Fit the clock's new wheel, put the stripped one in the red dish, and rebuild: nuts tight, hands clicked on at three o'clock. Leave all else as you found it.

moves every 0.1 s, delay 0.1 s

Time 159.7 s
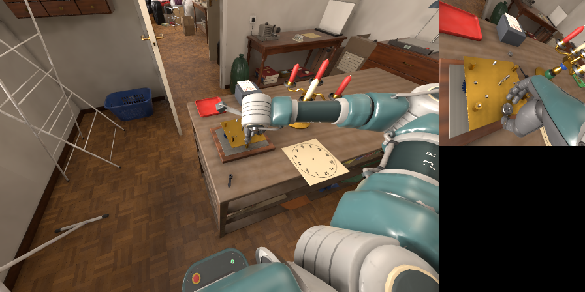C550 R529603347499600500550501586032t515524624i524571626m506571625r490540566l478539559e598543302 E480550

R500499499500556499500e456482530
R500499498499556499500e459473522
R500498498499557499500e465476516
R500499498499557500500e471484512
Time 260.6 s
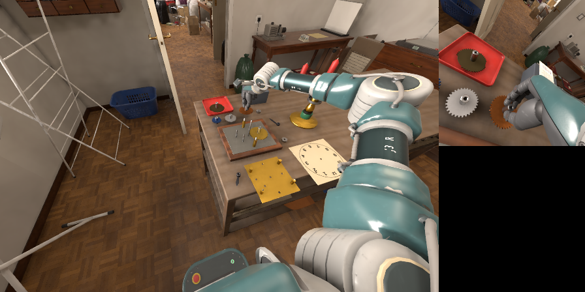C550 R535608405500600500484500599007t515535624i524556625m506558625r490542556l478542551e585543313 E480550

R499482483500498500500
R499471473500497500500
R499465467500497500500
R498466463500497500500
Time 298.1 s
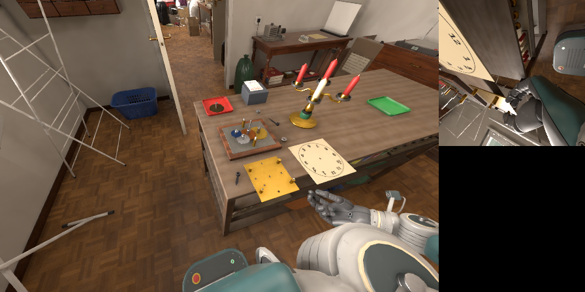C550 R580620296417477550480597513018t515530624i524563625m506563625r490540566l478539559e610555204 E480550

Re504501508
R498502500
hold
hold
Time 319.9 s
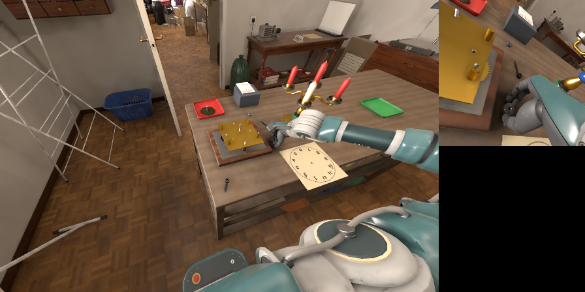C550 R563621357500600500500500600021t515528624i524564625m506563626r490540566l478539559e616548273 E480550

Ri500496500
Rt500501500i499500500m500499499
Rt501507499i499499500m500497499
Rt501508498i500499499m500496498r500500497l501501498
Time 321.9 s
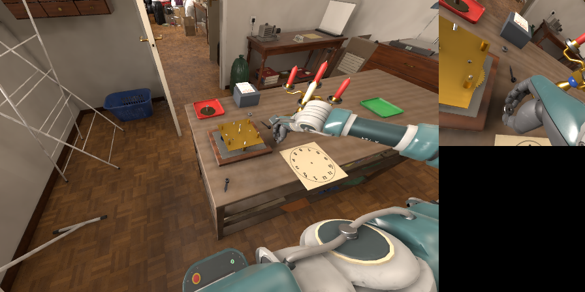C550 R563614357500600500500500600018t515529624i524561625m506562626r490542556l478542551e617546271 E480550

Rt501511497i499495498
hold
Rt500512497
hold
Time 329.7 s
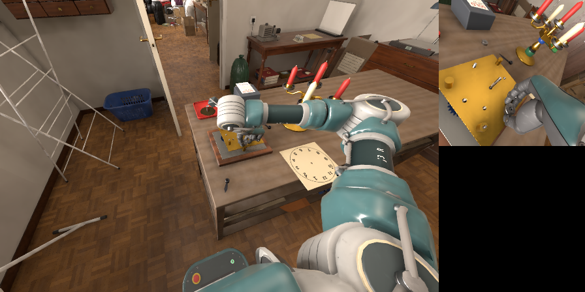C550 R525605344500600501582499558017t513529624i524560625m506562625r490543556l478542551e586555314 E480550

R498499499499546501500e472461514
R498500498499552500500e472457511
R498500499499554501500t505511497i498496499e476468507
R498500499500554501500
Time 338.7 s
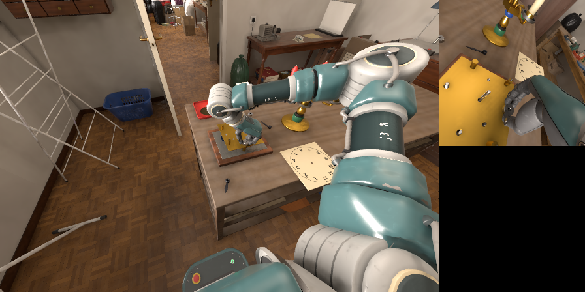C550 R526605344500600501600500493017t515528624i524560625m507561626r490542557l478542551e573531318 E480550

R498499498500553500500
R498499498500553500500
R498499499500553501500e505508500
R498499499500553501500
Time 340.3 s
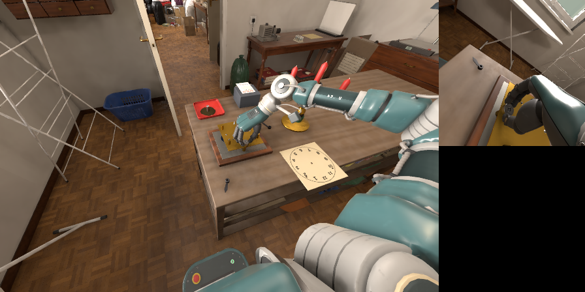C550 R525605344499600500402499481018t515528624i524560625m507562627r490542556l478542551e604544295 E480550

Rt501498500i500502500m500501499
R500500499500500500500t500498500i500502500m500502499
Rt500497500i500503500m500503500
Rt500495500i500508500m500508500r500500503l500499501
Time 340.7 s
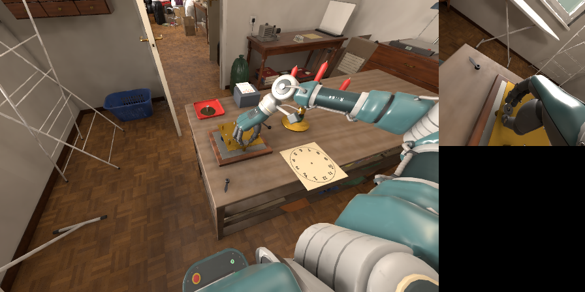C550 R525605344500600500401500483023t516526624i524563626m507564626r490542556l478542551e605544294 E480550

Rt500497500r500499504l501498505
Rt499499500m500504499r500497505l500499504
Rr500499505l500499503
R499499498r500500504l500500502
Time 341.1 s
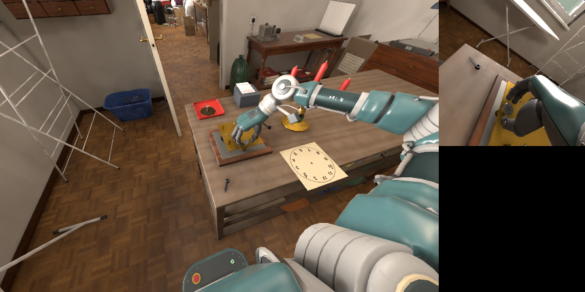C550 R525605344500600500401500483033t515522624i524570626m507571625r490540561l478540555e605544294 E480550

R499498498r500501503
R500497499501488500500r500500502l501500502
R500497499501467499500r500500502
R499498499500451499500l500500502
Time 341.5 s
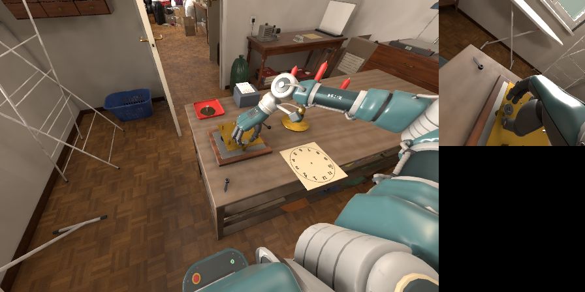C550 R526604344500600501407501462033t515523625i524570626m507571625r490540565l479540558e602543298 E480550

R498499499499446500500
R499499499500445500500l500500501
R500499498500445499500e462491529
R500499498500445499500
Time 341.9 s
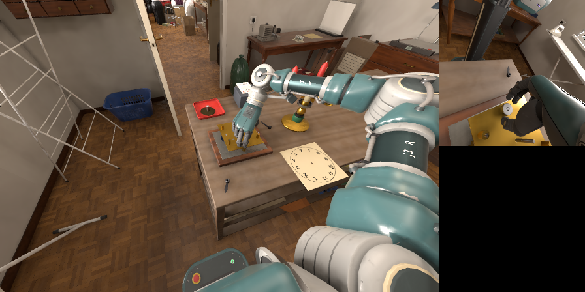C550 R526604343499600501462501407033t515523625i524570626m507571625r490541566l478540559e587540312 E480550

R499500499500446499500
R500500499500446499500
R500500499501445499500e476494512
R500500499501445499500
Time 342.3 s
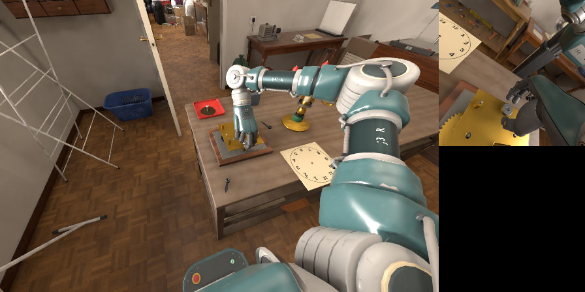C550 R526604344499600500530501405033t515523625i524570626m507571625r490541566l478540559e578538318 E480550

R499499499500445499500e483482504
R499499499500446499500
R499498498500446499500e497486498
R500499498500446500500
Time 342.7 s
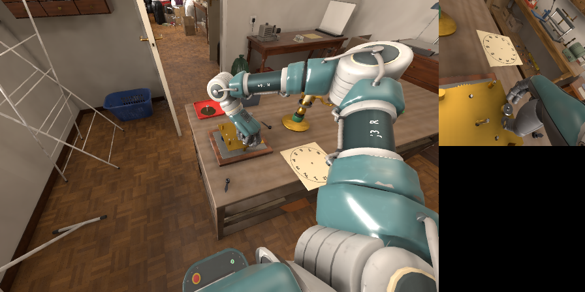C550 R526604344500600501594500465033t515523625i524570626m507571625r490541566l478540559e571531320 E480550

R500498499500446500500
R499499499500446500500e518495489
R499500498501446500500
R499500498501446500500
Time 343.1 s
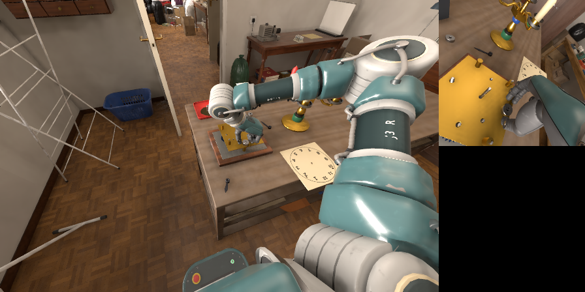C550 R526603344500600500594500533033t515523625i524570626m507571625r490541566l478540559e576530317 E480550

R499500499500445500500
R499500499500445499500e548521469
R499501499501446500500e552534462
R500501499501447500500
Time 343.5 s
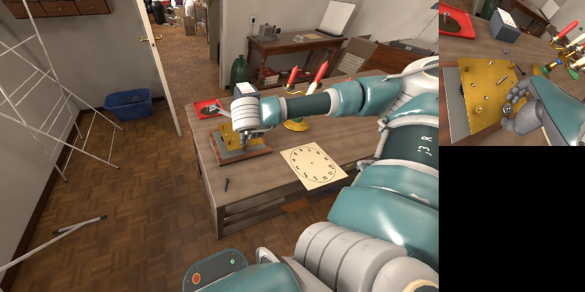C550 R525604344500600500542500591033t515523625i524570626m507571625r490541566l478540559e592533307 E480550

R500501499501447500500
R499501499501449500500t500506500i499494500m499495500
R500501499501453500500
R500501500500458501500t500505500i500494500m500495500
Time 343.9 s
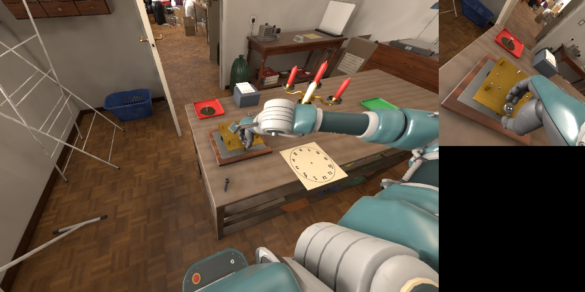C550 R525605344501600501468500595027t515525625i524567626m506568625r490541566l478540559e608546290 E480550

R500500501500473501500t500505500i500494500m500495500
R499500501500489501500t500504500i500494500m501500500
R499500499t500500499i500494500m500502500
Rt500505498i500498499m500498499
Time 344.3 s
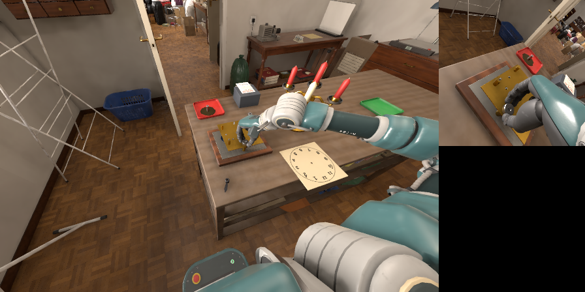C550 R525605344500600501439500579020t515528625i524561626m507565625r490541566l478540559e612550284 E480550

Rt501510497i499497498m499495499r500500498l501500499
R501500499i499497498r500500497l501500497
R501499499500502500500t500508499m500498500
R500499499500512500500i499495499m500497499r500500497l500500498
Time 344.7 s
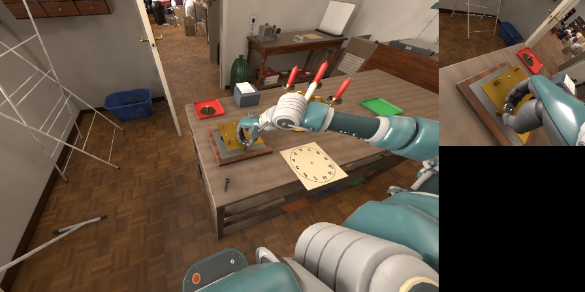C550 R526605344500600500440500580018t516530624i524562626m506564625r490540564l479540557e612550283 E480550

R500498499500525500500t500509498i499494498m500496498r500500497l500500498
R500499499500535500500l500501498
R500499499500539500500m500495498r500500497l501501498e485484523
R500498499500544500500l500501498
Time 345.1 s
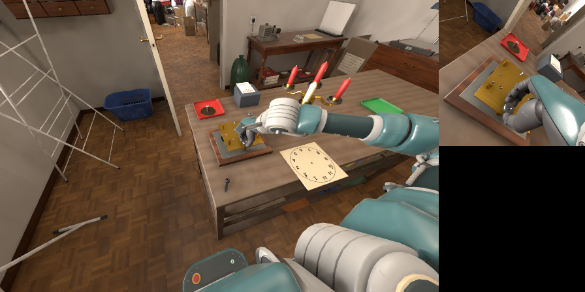C550 R526605344500600500473500596017t515530624i524562625m506564625r490540561l479540554e610548287 E480550

R500498500500550500500r500501497l500501498
R500499499500553500500
R500499499500554500500t501510497i498494498r500501498l500501498
R500499499500554499500t501509498m500497499e455485536
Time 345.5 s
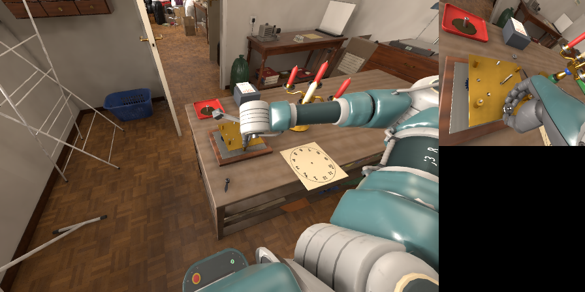C550 R526605344499600501544500590017t515530624i524562625m506563625r490541558l478541552e597539303 E480550

R500499499500553499500t501508498i499496499m500498499r499501499
R500499499499553500500e464491522
R501499498499553500500t502510497i499495499m500497499r500501499e468488516
R501499498500554500500t503511497m500496499r500501499e472485511
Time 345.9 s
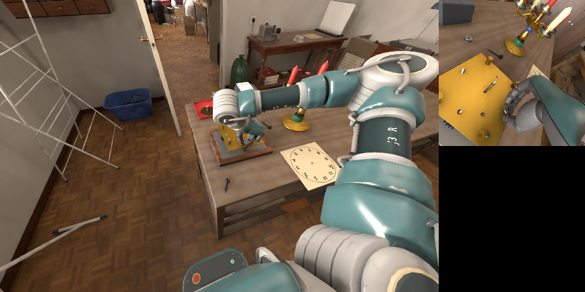C550 R526605344499600500594501534018t514529624i524561625m506563625r490542557l478542551e580535316 E480550

R500500499500554500500t503512497
R500499499500553500500t502512497i499494498e489502506
R500500499500553500500m500496498
R500500498500553500500
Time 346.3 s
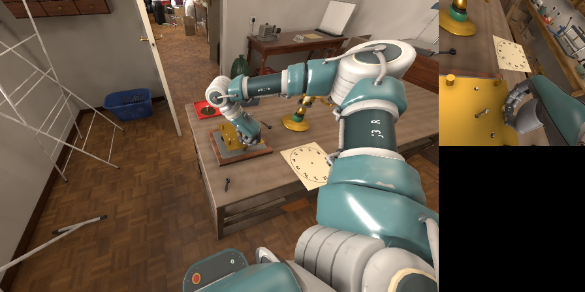C550 R526605344500600501591500458017t514530624i524561625m506563625r490543556l478542551e571532320 E480550

R500500498500553501500e508507498
R500499498500553501500
R500499498500553500500
R500499499500553500500
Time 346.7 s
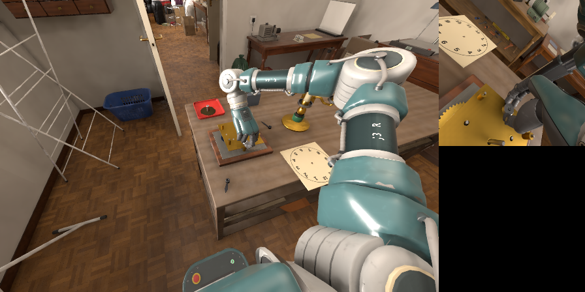C550 R526605344500600501535501406017t514530624i524561625m506563625r490543556l478542551e574534319 E480550

R500499499500553501500
R500499498501553501500
R500499498501553501500t504511497
R499498499500553501500
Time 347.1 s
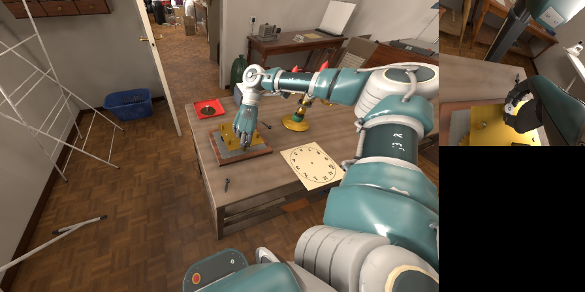C550 R526605344500600501450501413017t514530624i524561625m506563625r490543556l478542551e589539310 E480550

R499498499500553501500
R500498499501553500500
R499498498501550500500t503508498i499495499m500496499
R499498498501533501500t501503499i499498499m500498499
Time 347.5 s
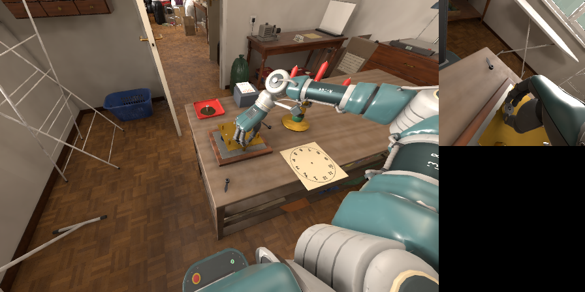C550 R526605344501600500404501472017t515531624i524562626m506564625r490543556l478542551e603544296 E480550

Rt500499500i500500499m500500499
R499500499501502500500t500498500i500501500m500501500
R499500499t500498500i500502500m500502500
Rt500497500i500503500m500503500
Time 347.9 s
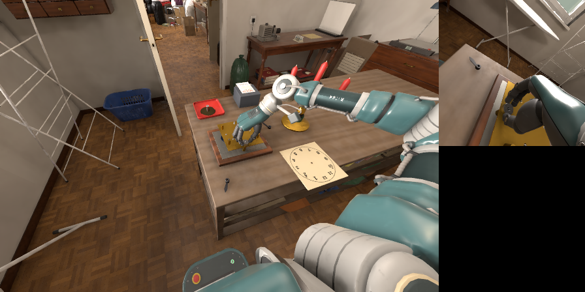C550 R526604344500600500401500483020t515529624i524563625m506565625r490543556l478542551e605545294 E480550

Rt500495500i500506500m500505500r500500501l500500501
Rt500495500i500507500r500498504l500498504
Rr500499503l500499503
Rm500502500r500498506l501498505
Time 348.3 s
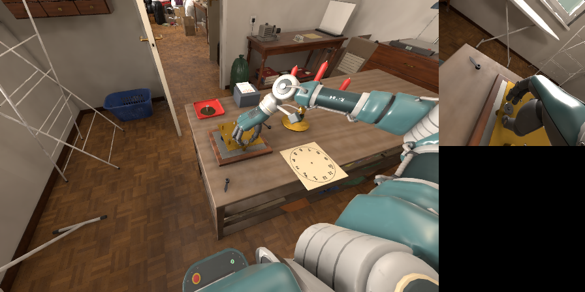C550 R526604344500600500401500483031t515524624i524570625m506569625r490541559l478541554e605545294 E480550

Ri499500500l500500503
Rr500500504l500500503
R499498499500497500500r500500502l500500502e498496502
R500497499500480500500r500500502e488491514
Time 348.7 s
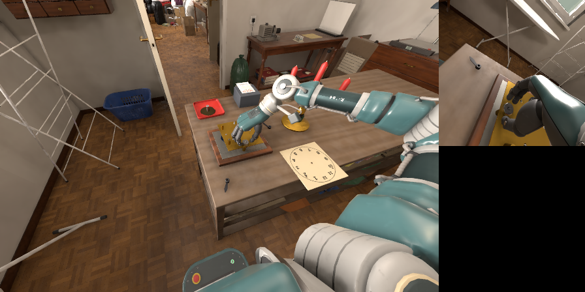C550 R526604344500600500402500482032t515523624i523571625m506571625r490541564l478540557e605545294 E480550

R500497499501460499500r500500502
R498499499500448499500l501500501
R498499499500445500500r500500501
R499499499500445500500
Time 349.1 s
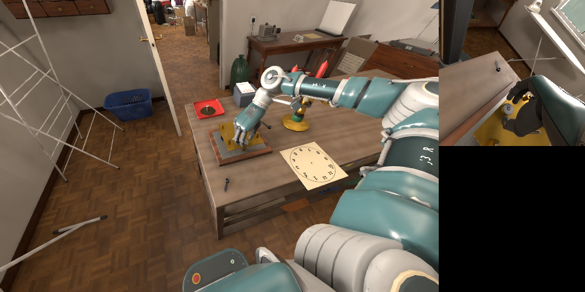C550 R526604344500600501428501431032t515523624i523570625m506571625r490541566l479540559e597540303 E480550

R500499498500445499500l500499501e462492528
R500500498500445499500
R499500499500445499500
R500500499501446499500e472494515
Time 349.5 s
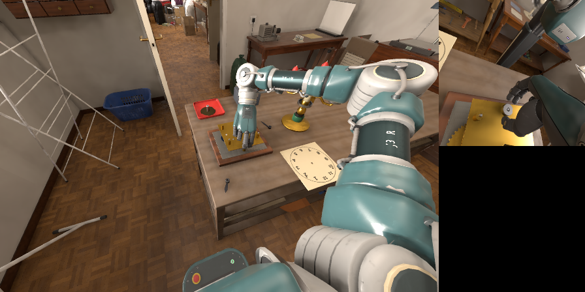C550 R526604344499600500499500400032t515523624i523570625m506571625r490540566l478539560e582538315 E480550

R500500499501446499500
R500499499500445499500
R499499499500445499500e488493504
R499499499501446500500e492483499
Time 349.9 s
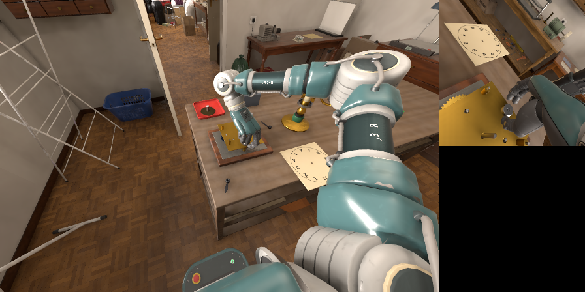C550 R526604344500600500571500430032t515523624i523570625m506571625r490540566l478539560e573535320 E480550

R499499498501446500500e498479495
R500498498500446499500
R499498498500446499500
R499499499500446500500
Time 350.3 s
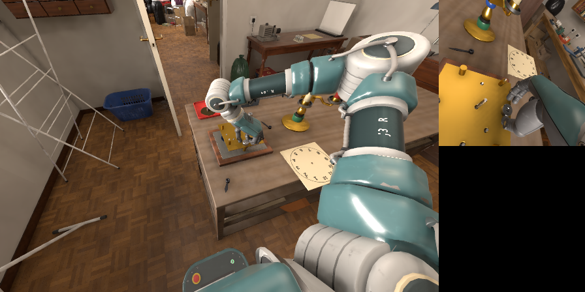C550 R526603344500600501599500512032t515523624i523570625m506571625r490540566l478539560e574528317 E480550

R499500499500445500500
R500500499500446500500
R499500498501446500500
R499500498501446500500e551529466
